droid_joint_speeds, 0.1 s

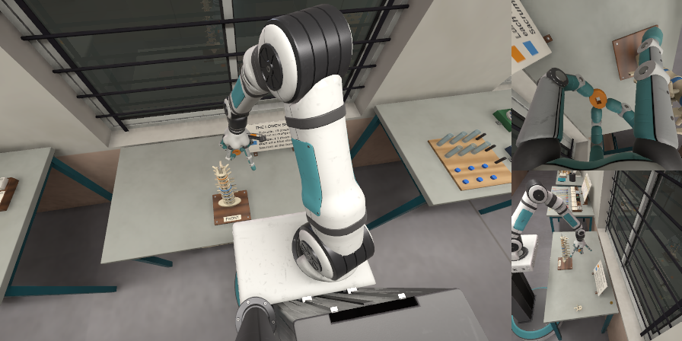R joints -19 31 115 9 33 -96, 503 177 237, -2 9 -100, -30 95 9, 28, tips 0 -22 132, 97 -32 142, 13 18 133, -13 18 133, -102 -33 139. Torso joints 773. Base. Camera 7 177 981, 47 -8 -88, -16 -99 0

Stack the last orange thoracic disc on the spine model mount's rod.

[-0.08, -0.62, 0.09, -0.10, 0.51, 0.20, 0.91, 0.000, 0.000, 0.000, 0.000, 0.000, 0.000, 0.000, 0.000, 0.000, 0.008, 0.007, -0.014, 0.000, 0.000, 0.000, 0.000, 0.000, 0.000, 0.00]
